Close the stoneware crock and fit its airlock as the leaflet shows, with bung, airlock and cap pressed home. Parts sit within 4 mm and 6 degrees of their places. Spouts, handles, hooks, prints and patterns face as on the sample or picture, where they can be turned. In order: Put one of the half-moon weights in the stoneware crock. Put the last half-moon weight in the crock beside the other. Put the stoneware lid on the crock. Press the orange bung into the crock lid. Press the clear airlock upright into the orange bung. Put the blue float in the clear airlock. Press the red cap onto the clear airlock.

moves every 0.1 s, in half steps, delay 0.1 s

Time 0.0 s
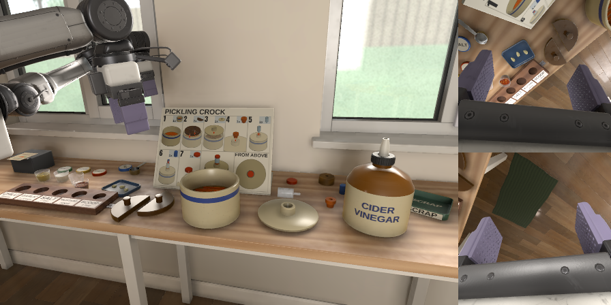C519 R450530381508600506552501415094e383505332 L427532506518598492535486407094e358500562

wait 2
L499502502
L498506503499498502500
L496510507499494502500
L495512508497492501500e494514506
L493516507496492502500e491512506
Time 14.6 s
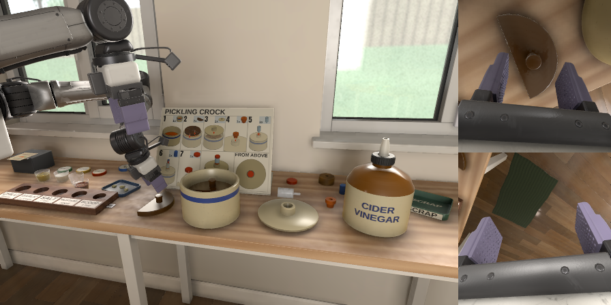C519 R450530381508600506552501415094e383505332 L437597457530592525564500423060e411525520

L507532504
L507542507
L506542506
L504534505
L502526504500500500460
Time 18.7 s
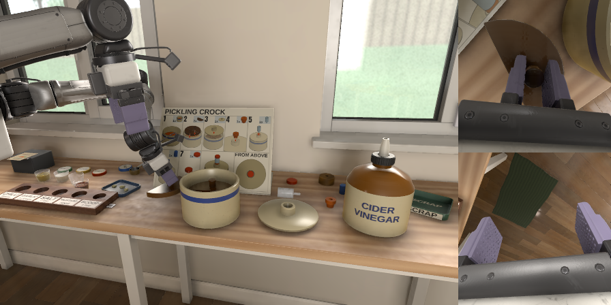C519 R450530381508600506552501415094e383505332 L447594463540590518540500409023e408523526

L452428486500540500500
L466434476500540500500e482466517
L488442464500540500500e493466503
L518452452500540500500e506472487
L545460448500540500500e514478474
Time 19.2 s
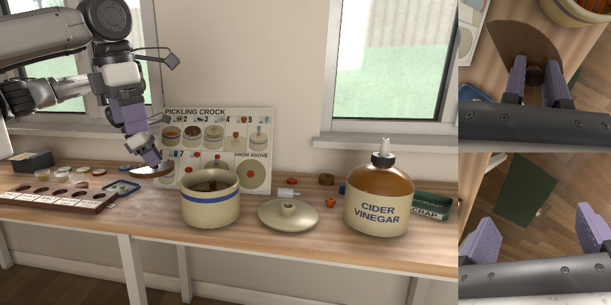C519 R450530381508600506552501415094e383505332 L439577456544590502504500400023e402515533

L565470449500538500500e518486471
L575478453498538499500e519494470
L580486456498540499500e522496462
L583488458500540500500
L584494461500540500500
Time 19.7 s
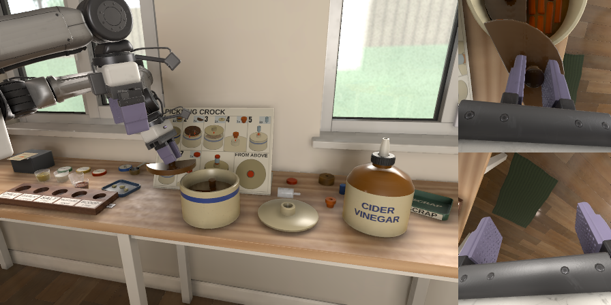C519 R450530381508600506552501415094e383505332 L457572444541590486468500405023e407511525

L583498463498538499500
L575508467498536499500
L568516472500534500500
L552520478500528500500
L535518486501520498500
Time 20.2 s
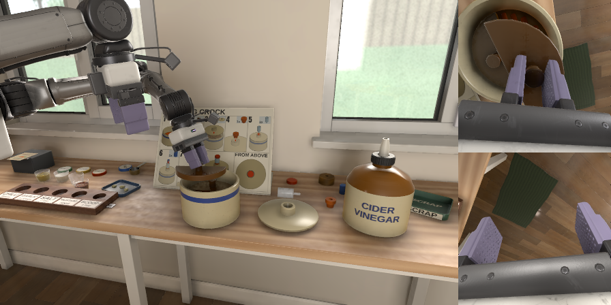C519 R450530381508600506552501415094e383505332 L477573435534590473439500421023e413516513

L518516495
L506512499500502500500e500500496
L500506500
hold
hold
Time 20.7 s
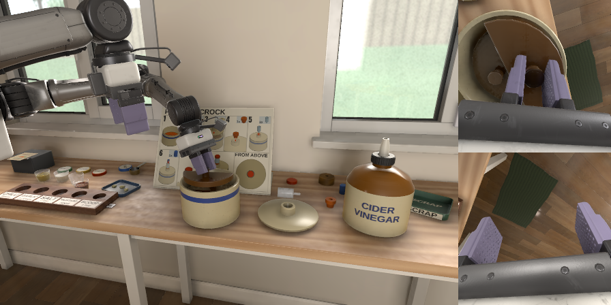C519 R450530381508600506552501415094e383505332 L480577433533590471434500425023e415518509

hold
L502506501498502499500
L502514501498502496500
L502524501498502496500
L500530500
L502540501
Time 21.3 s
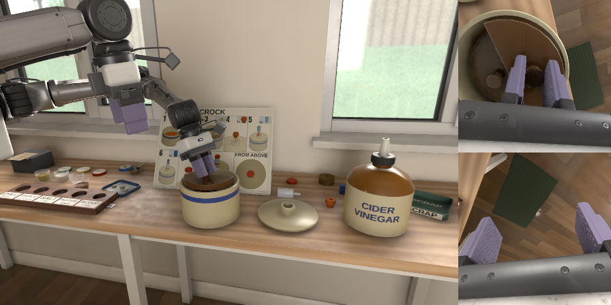C519 R450530381508600506552501415094e383505332 L480580433534589470433500426023e415520510

L500544500
L500542500
L499534502
L501524503
L502516501500500500515
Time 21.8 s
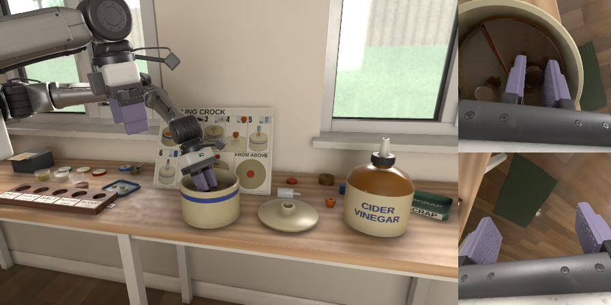C519 R450530381508600506552501415094e383505332 L480591433534589469433500426023e416526509

L503508499
hold
hold
L497502501
hold
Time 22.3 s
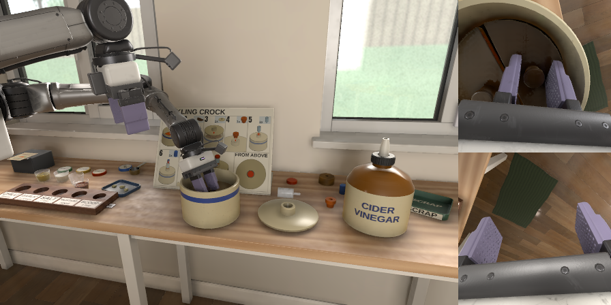C519 R450530381508600506552501415094e383505332 L481593433534589469433500426038e416528508

hold
hold
hold
R489506498501502498500 L500488500e501488498
R477516495502504497500 L499472502e497476505
R459530490503506495500 L494446501500498500500
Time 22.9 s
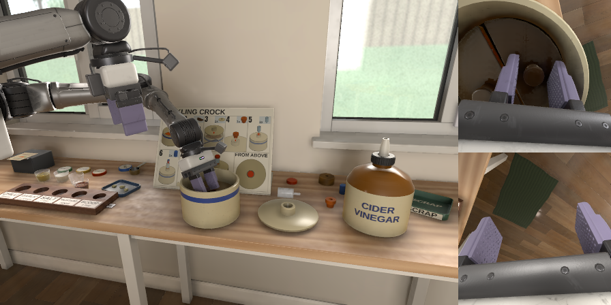C519 R449531381509599506551501414094e382505331 L481592433534589469433500426038e416527508

R440544486504508493500 L489428507501496503540
R424554482505510492500 L482404510501496503540
R416562480505512489500 L476396511502498501540
R411564479505514489500 L467394515502498501540e479440529
R410564478506514490500 L459396519502496504540
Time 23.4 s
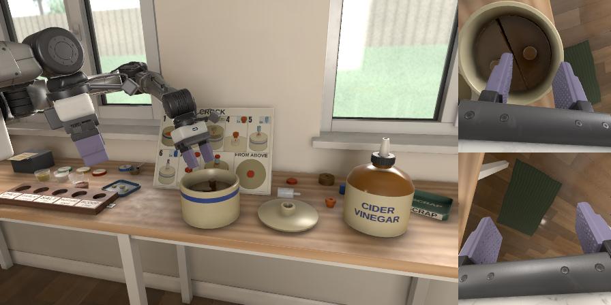C519 R431544376518598509543500410094e374513312 L476569436534589471435500424056e413516514

R410566478508514488500 L452400527502496504533
R410566478506512487500 L445404527
R411562479505512489500 L439408530501498503500
R419556482504512490500 L435412532501496503500e460460544
R436544485503510492500 L433416535e459462543
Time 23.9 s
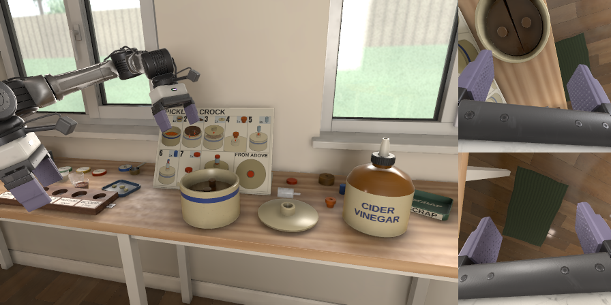C519 R407561371530595511532500405094e359522294 L462543443533590473437500422094e405504524

R454532490502506494500 L429418538503496502500e459468543
R475520494 L426422538e457474541
R492506497500502500500 L424426537501496503500e455478540
R500500500 L420428540501496503500e455482540
L418428540502496504500e456484539
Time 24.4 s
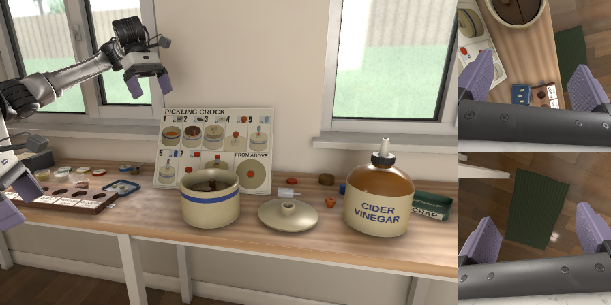C519 R399567369535593510528500404094e353527288 L442522453533591475440500420094e394496536

L418430540e456486536
L417434542502498504500e455488533
L416436544502496504500e456490532
L417436542e458490528
L420440540501498503500
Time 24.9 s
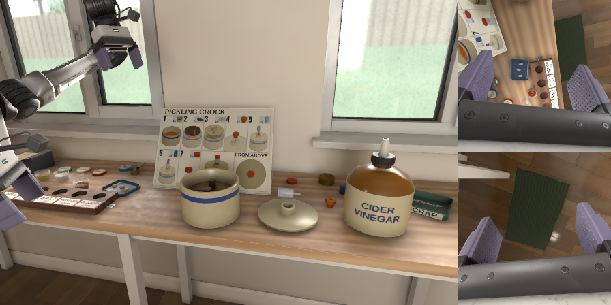C519 R399567369534593510528500404094e353527288 L420504464532592478442500418094e382492545

L428448535501498503500
L445462527
L462472519502498501500
L480486509
hold
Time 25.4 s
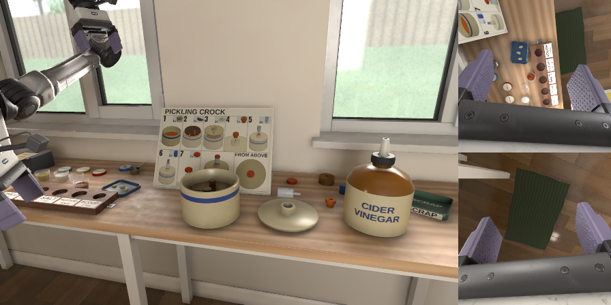C519 R399567369534593510528500404094e353527288 L405493471532593479444500417094e374491550

L500500500
hold
hold
B504500504
B511500511
B520500519
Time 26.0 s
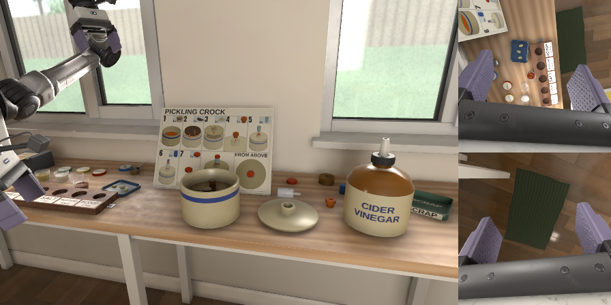C519 R400567369534593510528500404094e354527288 L405493472531593479444500417094e374491550

B529500526
B537499534
B544498541
B550497547
B555495552
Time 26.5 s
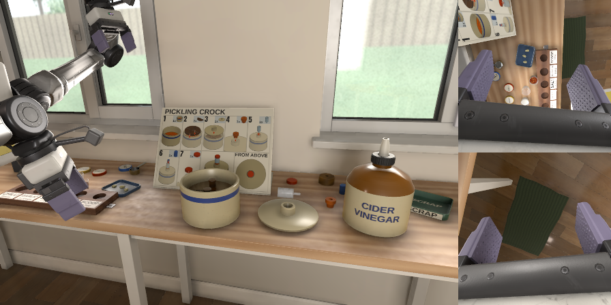C519 R423567377533593514540500408094e384527290 L416493479534593483455500411094e376491553

B559492557
B562489561
B564486564
B564483567
B563479568
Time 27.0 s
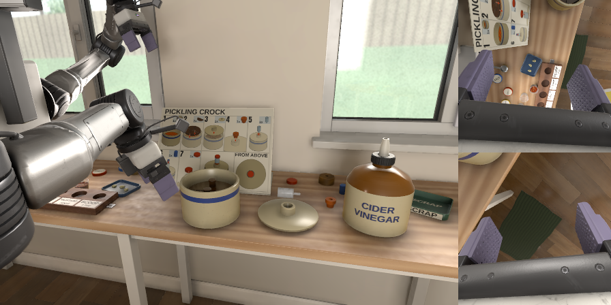C519 R462567392529593521559500419094e440527299 L433493491537593491475500403094e377491554

B561477568
B558475567
B553473566
B548472563
B543473559
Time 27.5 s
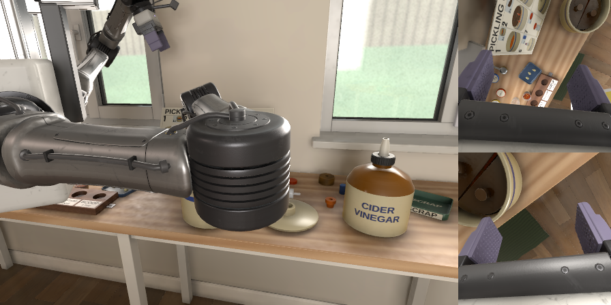C519 R496567411523593528577500436094e499527317 L443493500538593500500500400094e374491548

B538474555
B532475551
B527478545
B522481538
B517484531
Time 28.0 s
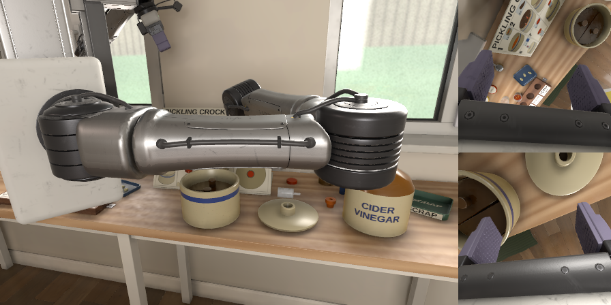C519 R514567426517593531588500452094e536527336 L445493503537593507519500402094e368491538

B512488524
B507492516
B504496508
hold
hold
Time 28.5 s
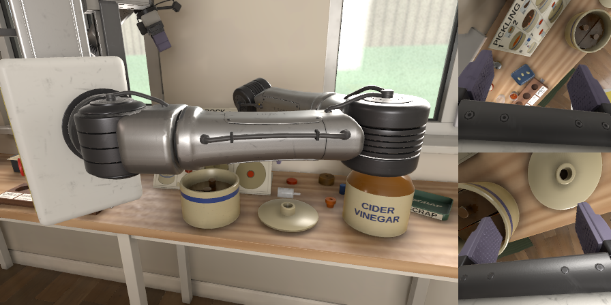C519 R518567432515593532591500458094e549527344 L445493504536593510525500403094e365491532

hold
hold
hold
R502502501500500500486
R509508501500502500500
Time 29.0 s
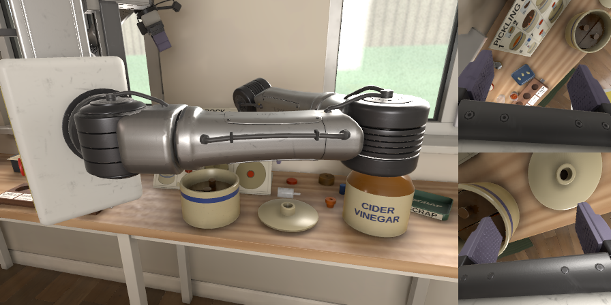C519 R518567432515593533591500458094e549527344 L445493504536593510525500403094e365491532

R521518501
R538536503501506498500
R553554503503508499500
R561572505503510499500
R562584506504512498500
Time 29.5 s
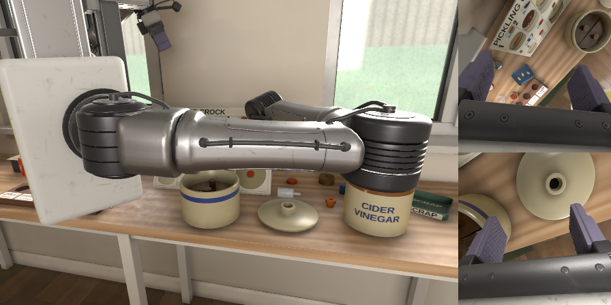C519 R526574433517593533589500454080e548531342 L445493504536593510525500403094e365491532

R556588509504512498500e495542497
R541582510504510498500e496534502
R526564507502508497500e497530505
R514544504501506498500
R505524503
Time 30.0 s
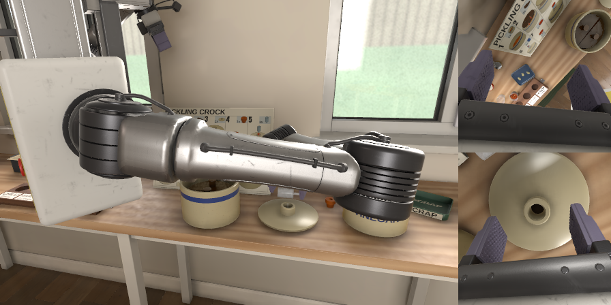C519 R539596435522592533584500446080e547542340 L445493504536593510525500403094e365491532

hold
hold
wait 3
R500498500
hold
hold
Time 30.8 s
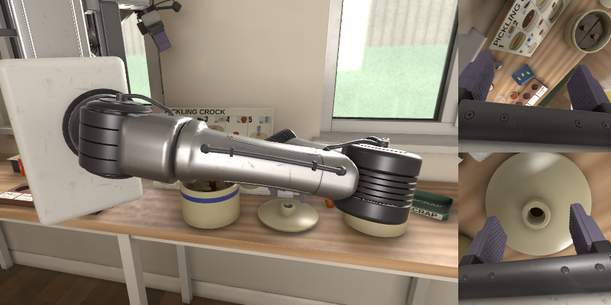C519 R539598435522592533584500445080e547543341 L445493504536593510525500403094e365491532

hold
R500518500500500500480
R501536503
R500544504
R501542506
R502536504
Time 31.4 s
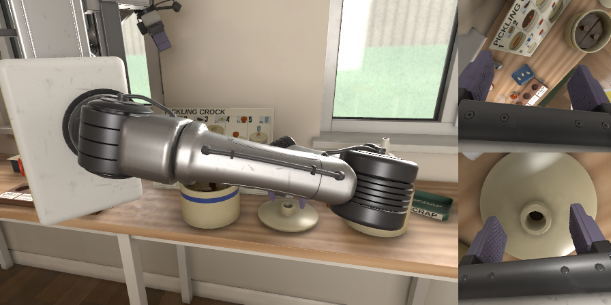C519 R539603435522592533584500445080e547547342 L445493504536593510525500403094e365491532

R502526504500500500460
R502512501500500500460
R500502500500500500460
R500498500500500500460
R500498500500500500490
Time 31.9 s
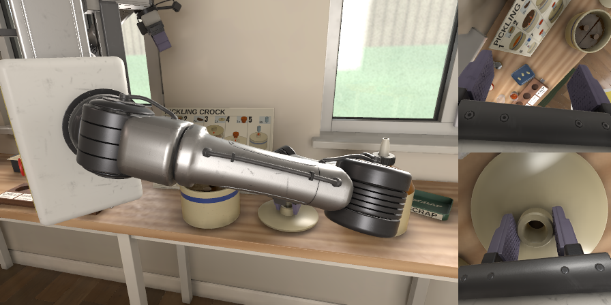C519 R540609436522592533584500445042e546550343 L445493504536593510525500403094e365491532

R500498500500500500490
R500498500500500500490
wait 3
R500486500500498500500
R497468501
R496440502501494498500e507466497
R492416505501488498500e509450496 L502500501
R483398508502484501500e508446503
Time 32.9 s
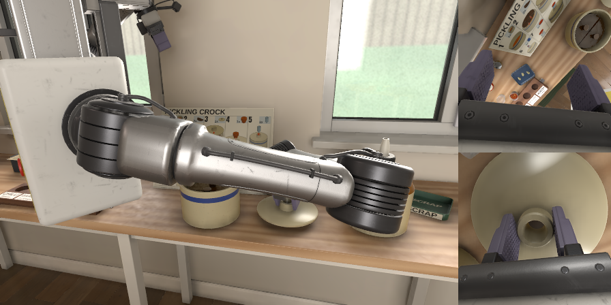C519 R539604436521592533585500447042e547547342 L445493504536593510525500403094e365491532

R474392512500482500500e508444505
R456396517500480500500e507448519
R441404522500480500500e506454532
R424420523500480500500e505462541
R411436524501480498500e504468550
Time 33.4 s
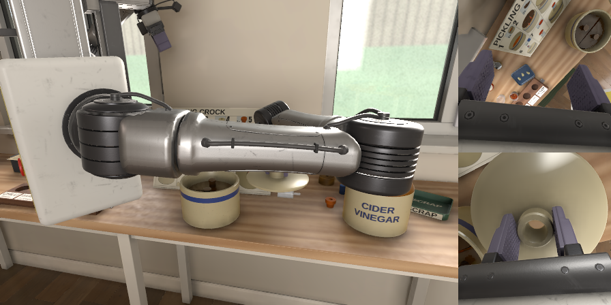C519 R529578440515592536592500462042e549533346 L445493504536593510525500403094e365491532

R399456521502480501500e500476559
R391472519502480501500e498484567
R388490512500480500500e494494572
R390504509500480500500e491500577
R398518504500480500500e488508571
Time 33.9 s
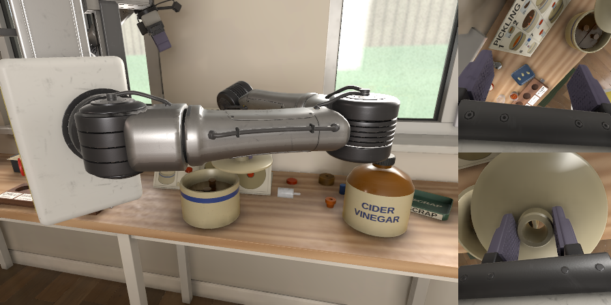C519 R503568445508592539598500479042e549528362 L445493504536593510525500403094e365491532

R410526500500482500500
R433528498499486502500
R454524497499490502500
R478518498500494500500
R494510498
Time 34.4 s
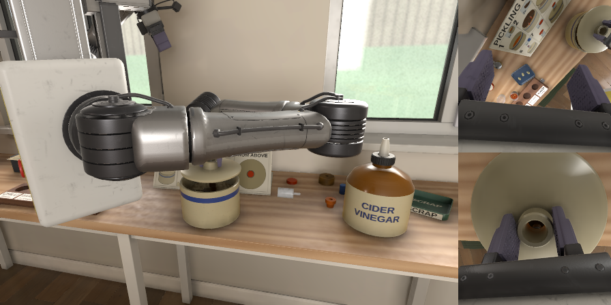C519 R482575445502592539600500493042e546533377 L445493504536593510525500403094e366492532

R501504498
hold
hold
hold
R502502501
R500510500
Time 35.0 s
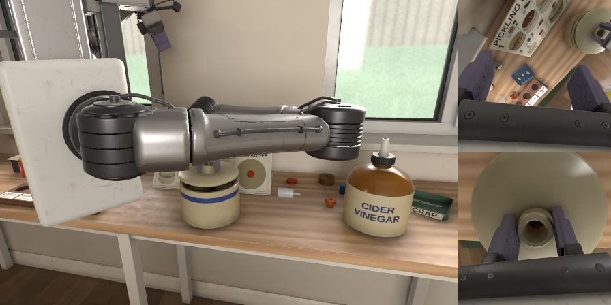C519 R481577445502592539600500494042e545534378 L445493504536593510525500403094e366492532

R500514500
R500514500
R500510500
R500508500500500500515
R500504500
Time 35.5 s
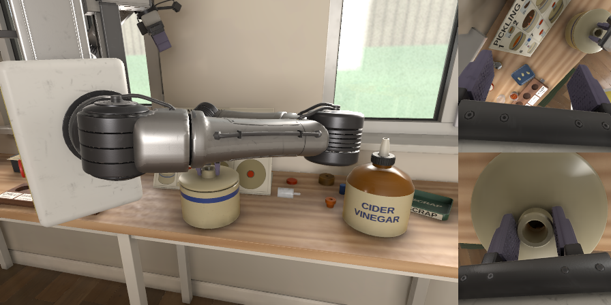C519 R481581445502592539600500494042e545538378 L445493504536593510525500403094e366492532

R500502500
hold
hold
hold
hold
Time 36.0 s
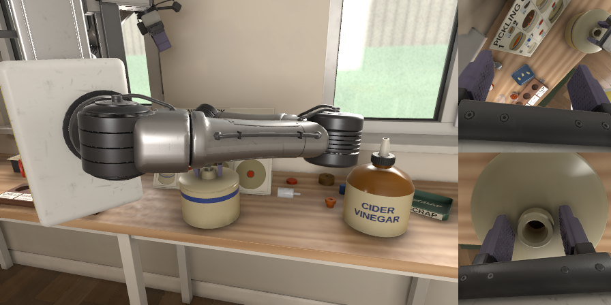C519 R481582445502592539600500494057e545538378 L445493504536593510525500403094e366492532

hold
R504488500497498501511
R510476499493494500500
R524462499488486500500e507456485
R542458501484480499500e509446475 Le500496500
R567462502479476499500
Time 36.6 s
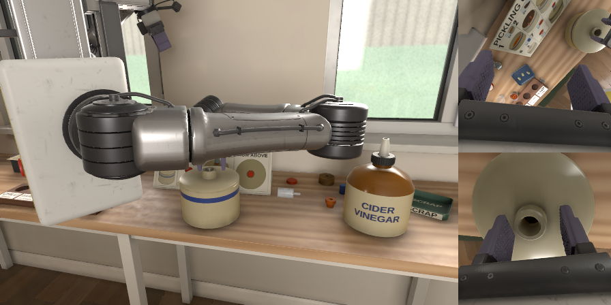C519 R484576445500594533600500501063e546533376 L445493504536593510525500403094e365491532

R587474501475474498500
R599492501474472496500
R607510504474472496500
R609524503475472494500
R609530503477472492500
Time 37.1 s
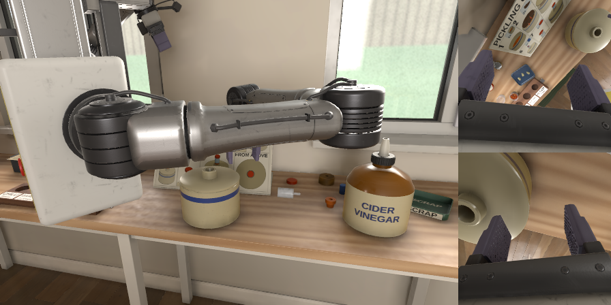C519 R509574445497599511597501525068e548525368 L445493504536593510525500403094e365491532

R608536502476472489500
R607536504476470489500
R607538504475470487500
R608538505476470485500
R608540505479472484500
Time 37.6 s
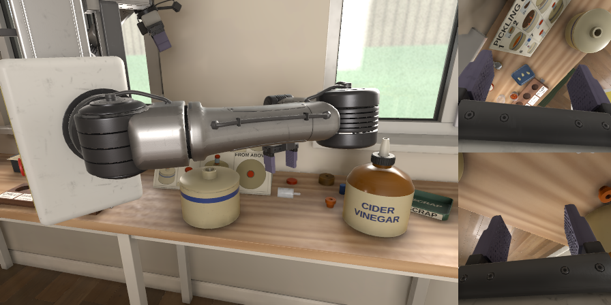C519 R537583446505599489587501550068e547527370 L445493504536593510525500403094e365491532

R608540505480472483500
R609542503480470480500e491502540
R606542505480470480500
R594538505483474482500
R578534504486478484500
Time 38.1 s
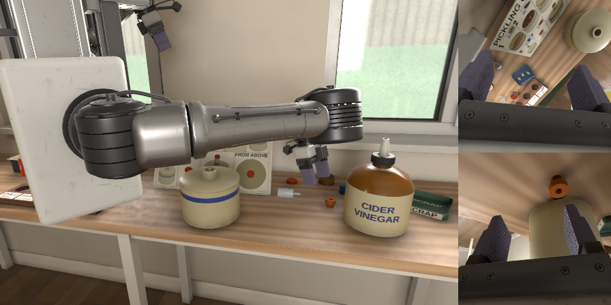C519 R566594447524594474571501570068e545528380 L445493504536593510525500403094e365491532

R556526502491484487500
R534520503495488490500
R515510502
R503504502
hold
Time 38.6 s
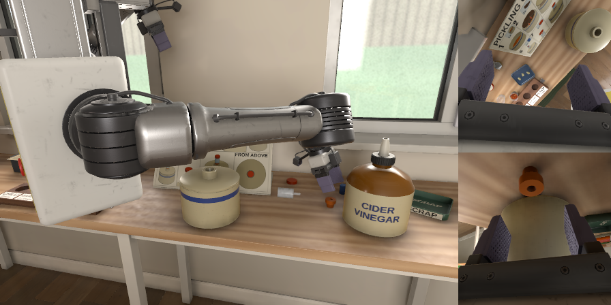C519 R576599447534590472564500577068e543532385 L445493504536593510525500403094e365491532

hold
R503516499500500500480
R505534496
R506544494
R505544496
R504534498
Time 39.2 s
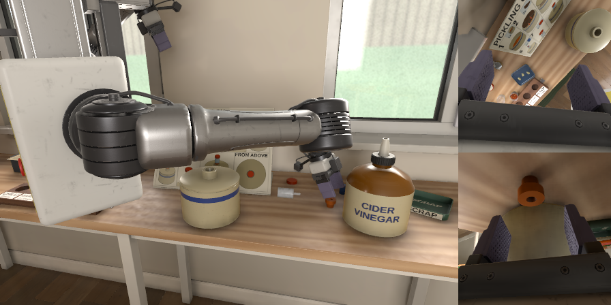C519 R577605447534590472564500577068e543535385 L445493504536593510525500403094e365491532

R501526498500500500469
hold
R501502498
hold
R503498499500500500497
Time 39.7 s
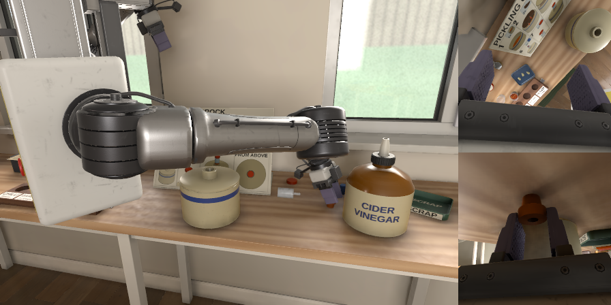C519 R578610446534590472564500577030e542538386 L445493504536593510525500403094e365491532

R500500500
hold
R499498502500498500490
R499490502500496500490
R494478501500492500500
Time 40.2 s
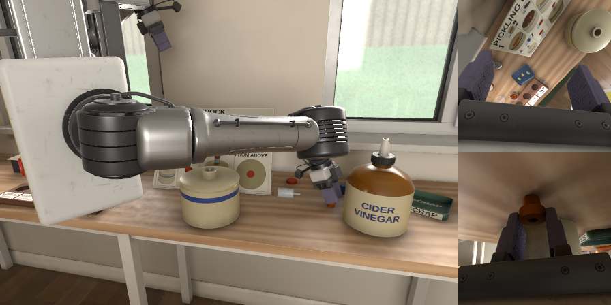C519 R578610446534590472563500577028e542538386 L445493504536593510525500403094e365491532

R492474502500488500500
R493484503500492500503
R497496501
hold
R500500500
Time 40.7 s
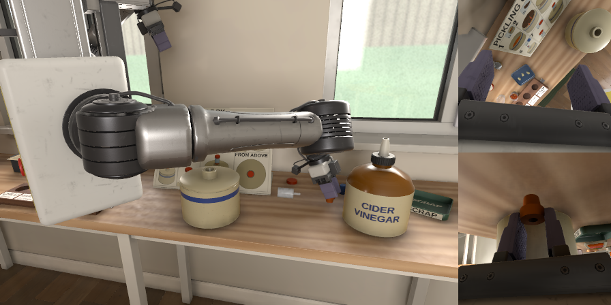C519 R577606447536590474558500581025e543535384 L445493504536593510525500403094e365491532

hold
R498492503500496500500
R493482503500492500500
R485466505500484500500
R473450504500478500500
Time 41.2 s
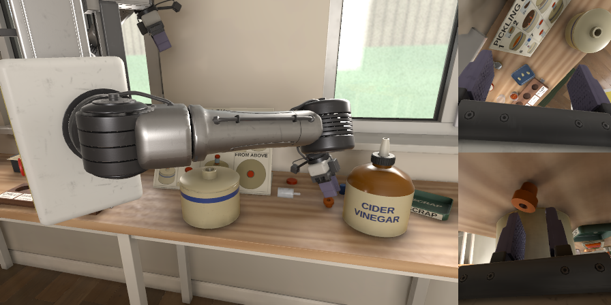C519 R576604447537590475556500583029e544534384 L445493504536593510525500403094e365491532

R456438505500470500500
R443434504500464500500
R430438503500460500500
R422444500500460500500
R416452501500462500500
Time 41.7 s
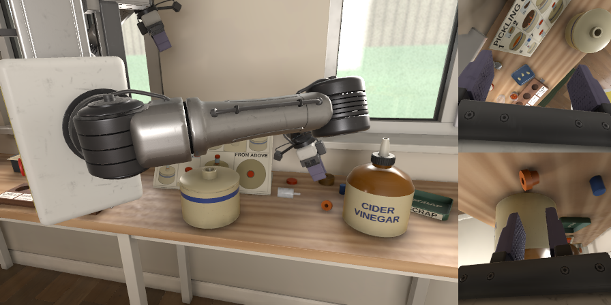C519 R564589448543589487530500595029e546523376 L445493504536593510525500403094e365491532

R413458499499462502500
R408464499499460502500
R407466498500460500500
R405470497500460500500
R404472498499460502500
